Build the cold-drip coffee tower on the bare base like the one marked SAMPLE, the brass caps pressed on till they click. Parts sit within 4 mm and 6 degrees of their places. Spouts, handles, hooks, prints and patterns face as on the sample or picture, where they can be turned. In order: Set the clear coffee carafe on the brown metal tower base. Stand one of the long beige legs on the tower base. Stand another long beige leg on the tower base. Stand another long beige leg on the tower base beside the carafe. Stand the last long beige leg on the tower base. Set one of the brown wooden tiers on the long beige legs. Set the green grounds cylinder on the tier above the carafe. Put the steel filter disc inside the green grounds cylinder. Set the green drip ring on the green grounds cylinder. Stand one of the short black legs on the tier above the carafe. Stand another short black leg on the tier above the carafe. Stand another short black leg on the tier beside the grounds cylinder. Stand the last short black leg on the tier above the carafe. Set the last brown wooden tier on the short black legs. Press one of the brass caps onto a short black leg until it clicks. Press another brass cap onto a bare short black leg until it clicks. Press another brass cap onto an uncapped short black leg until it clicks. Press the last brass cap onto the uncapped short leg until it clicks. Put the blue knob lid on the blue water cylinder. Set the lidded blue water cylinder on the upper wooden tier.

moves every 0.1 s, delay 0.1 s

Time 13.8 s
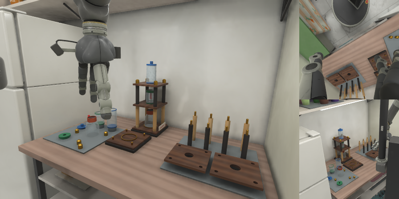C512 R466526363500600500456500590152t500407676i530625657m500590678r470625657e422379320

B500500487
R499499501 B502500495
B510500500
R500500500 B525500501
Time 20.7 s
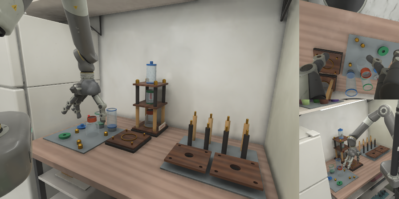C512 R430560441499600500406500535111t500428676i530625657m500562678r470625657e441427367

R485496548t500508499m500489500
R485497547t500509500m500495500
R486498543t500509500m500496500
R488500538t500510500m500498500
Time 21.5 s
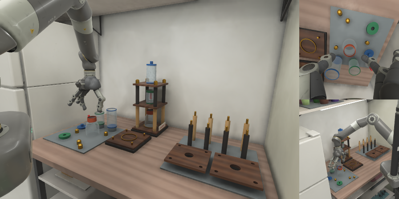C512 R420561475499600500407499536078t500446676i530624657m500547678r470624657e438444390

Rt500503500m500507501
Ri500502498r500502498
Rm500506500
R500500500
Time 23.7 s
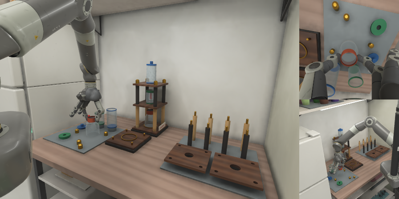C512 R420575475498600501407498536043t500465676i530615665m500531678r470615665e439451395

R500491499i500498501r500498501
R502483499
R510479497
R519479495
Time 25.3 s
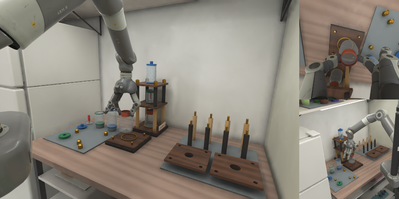C512 R472562459497600501405497532043t500465676i530601674m500531678r470601674e460442375

R504511499
R501506499
R500502499
R500500500
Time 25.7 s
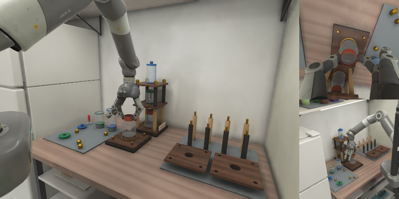C512 R474567458498600501405498532043t500465676i530601674m500531678r470601674e462444376

hold
R500500500
hold
R500502500
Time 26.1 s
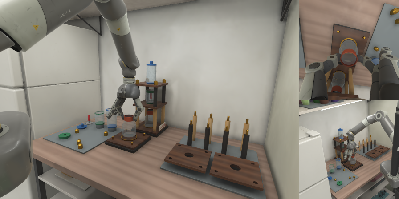C512 R474567458498600501405498532043t500465676i530601674m500531678r470601674e462444376

R500504500
R500505500
R499504500
R499504500
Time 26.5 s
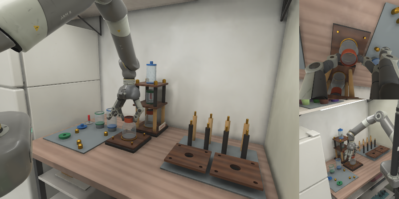C512 R474569458498600501405498532043t500465676i530601674m500531678r470601674e462445376

R500505500
R500505500
R500505500500499500500
R500505500
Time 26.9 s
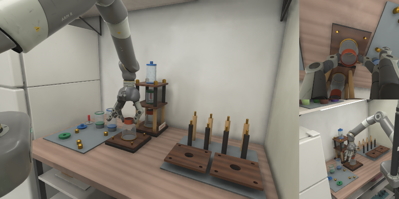C512 R474571458498600501405498532043t500465676i530601674m500531678r470601674e463446377

R500505500
R500507500
R500500500
hold
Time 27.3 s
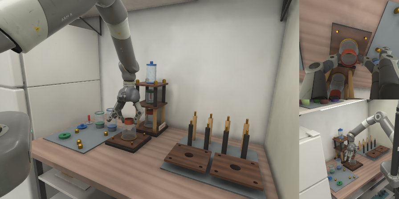C512 R474572458498600501405498531043t500465676i530601674m500531678r470601674e463446378

hold
hold
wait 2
R499500500t500514497i500506497m500479494r500506497
Rt500506499i500503499m500491498r500503499
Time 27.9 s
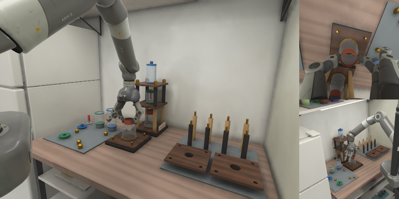C512 R474572458498600501405498531043t500465676i530601674m500531678r470601674e463446378

Rt500499500i500499500m500501500r500499500
Rt500498500m500502500
Rt500497500m500503500
R500499499t500496500m500503500
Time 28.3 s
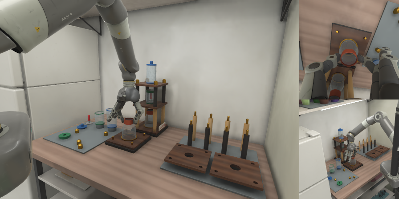C512 R474571458498600501405498531047t500463676i530599676m500533678r470599676e463446378

R501492499t500492500i500513492m500508500r500513492
R505484498t500494500i500520488r500520488
R516480495501502500500i500524483m500505500r500524483
R528480491503504499500t500499500i500517488r500517488
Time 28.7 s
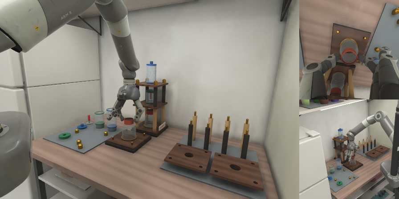C512 R475568458498600501405498531059t500457676i530603673m500540678r470603673e463444376

R539483487504505498500i500509493r500509493
R545485484505506498500
R547487484505507498500i500505496r500505496
R548487484505507497500
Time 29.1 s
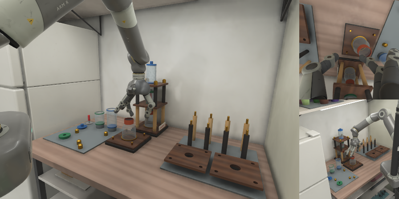C512 R490560452501600507408498538062t500456676i530617664m500541678r470617664e466439367

R547487484506507497500i500505496r500505496
R547486485506508497500i500505495r500505495
R548486485506508497500
R548487487507508497500i500504496r500504496
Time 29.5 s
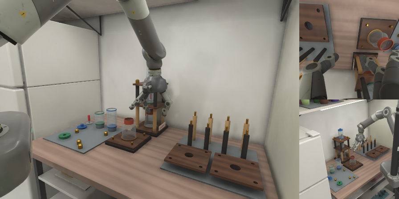C512 R512554445506599515413499548062t500456676i530621660m500541678r470621660e469437358

R548487492507508497500i500503497r500503497
R548487499506508497500i500503497r500503497
R546491510506508497500
R544494520506508497500i500503497r500503497
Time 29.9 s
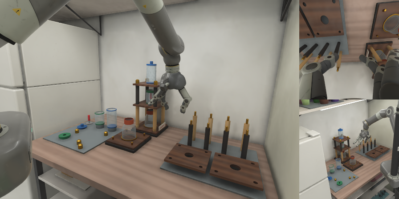C512 R533548441513596523419497559062t500456676i530620661m500541678r470620661e474438352

R540495528506507497500i500503497r500503497
R536497533505506497500i500503497r500503497
R533502534505505497500i500507494r500503497
R528507532504505497500r500503497
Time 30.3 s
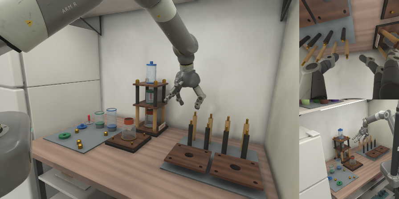C512 R552546452519594529426495567062t500456676i530617663m500541678r470617663e481448359

R520511522503503498500i500508493r500504496
R510514513502501498500i500503497
R504512505r500506495
R500507501
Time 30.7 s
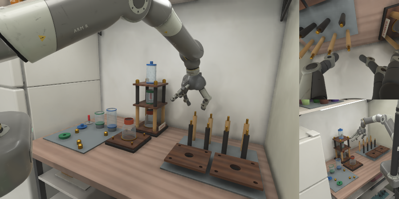C512 R561550462523592532429494570062t500456676i530625657m500541678r470615665e485459366

hold
Rr500505496
R500500500r500505496
Rr500505496
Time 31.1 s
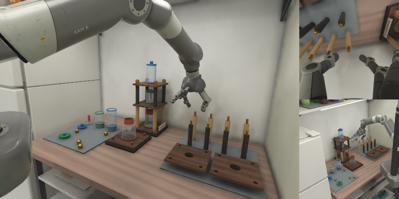C512 R562552462524592532429494570062t500456676i530625657m500541678r470619662e485460367

Rt500504500m500496500r500504496
R500503500t500505500m500495500
R500507500t500505500m500495500
R500510500500501501500t500505500m500495500
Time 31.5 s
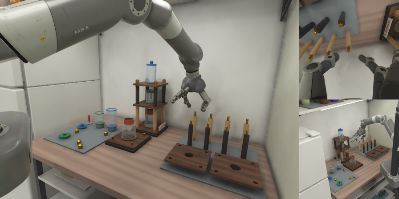C512 R562553462524592532429494570057t500459676i530625657m500539678r470623658e485460367

R500511500t500505500m500495500
R500513500t500505500m500495500
R500515500t500505500m500495500
R500515500t500505500m500495500
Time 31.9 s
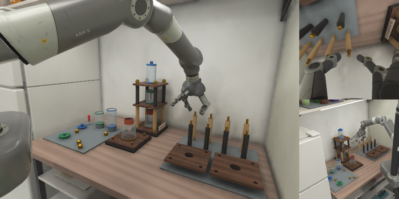C512 R562558462523592532430493571046t500464676i530625657m500533678r470624657e486463368

R500514500t500505500m500495500
R500512500t500505500m500495500
R500510500t500505500m500495500
R500508500t500505500m500495500
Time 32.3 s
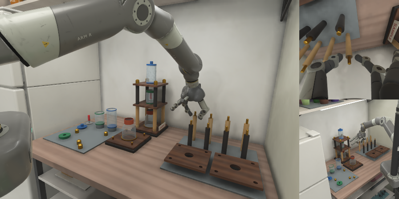C512 R562564462523592532430493571034t500470676i530625657m500527678r470624657e488465368

R500506500t500505500m500495500
Rt500505500m500495500
Rt500505500m500495500
Rt500505500m500495500
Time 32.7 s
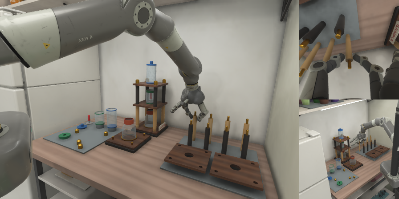C512 R562567462523592532430493571023t500475676i530625657m500521678r470624657e488467369

Rt500501500m500499500
Rt500510496i500497503m500483493r500497503
Rt500520491i500493506m500468484r500493506
Rt500528486i500493506m500458475r500493506
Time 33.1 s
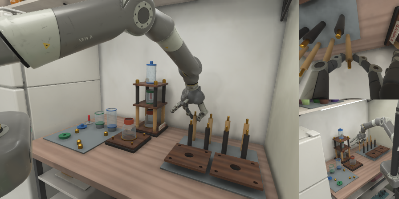C512 R562567462523592532430493571017t500478676i530624658m500518678r470623658e488467369

Ri500492506m500460477r500492506
Rt500527487i500492506m500459477r500492506
Ri500492506r500492506
R500498499i500492505r500492505
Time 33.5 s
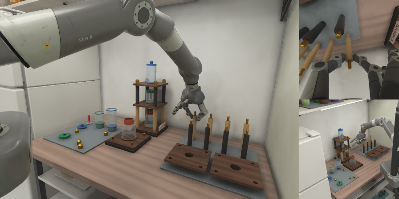C512 R562567462523592532430493571015t500480675i530614666m500517677r470613666e488467369

R500490499i500492505r500492505
R500479500i500492505r500492505
R499466499500499500500i500492505r500492505
R498455498500498500500
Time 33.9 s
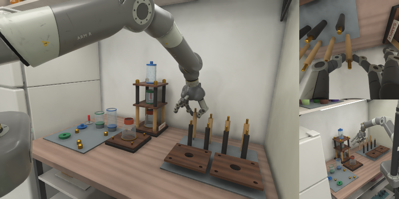C512 R562561462523592532429493570015t500480675i530604672m500517677r470604672e487464368

R496449495500498500500
R493448493500497500500
R488452488500497500500
R483458483500497500500
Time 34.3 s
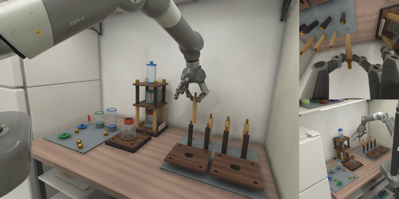C512 R559538460522592533427493567015t500480675i530600675m500517677r470599675e483454363

R477468477499496501500
R471478472499496501500
R464488470500496501500
R457493471500496501500
